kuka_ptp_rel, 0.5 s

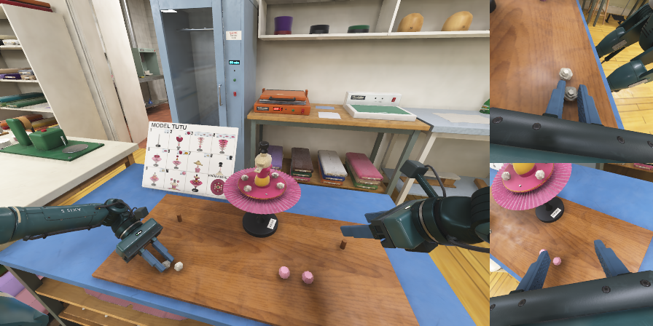R joints 124 53 -127 124 -102 31 34, 475 -117 212, 50 50 -71, 71 -71 0, 70. L joints 69 74 -103 79 -29 75 -121, 368 338 27, -14 -84 -53, -99 16 0, 20. Torso joints 393. Base. Camera 116 27 527, 83 27 -48, 30 -95 0

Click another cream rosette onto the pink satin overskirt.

R: PTP_REL {A1 0.05, A2 0.13, A3 -0.02, A4 0.13, A5 -0.09, A6 0.01, A7 0.03}
L: PTP_REL {A1 6.39, A2 -2.99, A3 5.04, A4 -4.25, A5 -1.45, A6 6.53, A7 9.63}
L: GRIP(0.0)
